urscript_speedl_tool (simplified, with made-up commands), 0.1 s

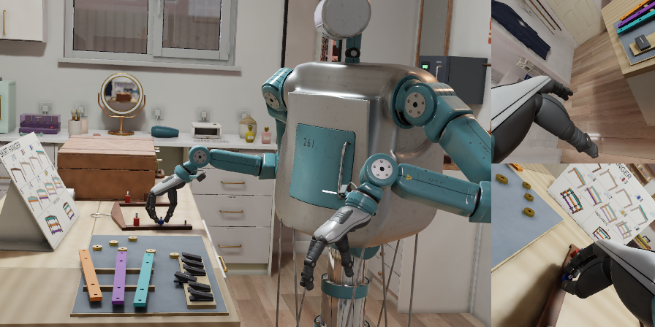R -231 495 2012, -3 100 -2, -99 -3 -16, 14, tips 15 32 124, 25 61 126, 7 62 125. L 180 404 1248, 0 100 0, 78 0 63, 96, tips 15 12 123, 21 -106 124, 4 -106 125. Base. Camera 530, 1 15 99, 100 -5 0

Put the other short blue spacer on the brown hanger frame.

right: speedl(in_tool([0.014, 0.001, -0.149, 0.00, 0.00, 0.00]), a=5)
right: rq_move(178)
right: set_thumb([0.000, -0.037, 0.000])
right: set_index([-0.001, 0.028, -0.009])
right: set_middle([0.000, 0.029, 0.000])
left: speedl(in_tool([0.000, 0.000, 0.000, 0.00, 0.00, 0.00]), a=5)
left: rq_move(0)
left: set_thumb([0.000, 0.000, 0.000])
left: set_index([0.000, 0.000, 0.000])
left: set_middle([0.000, 0.000, 0.000])
set_base([0.000, 0.000, 0.00])
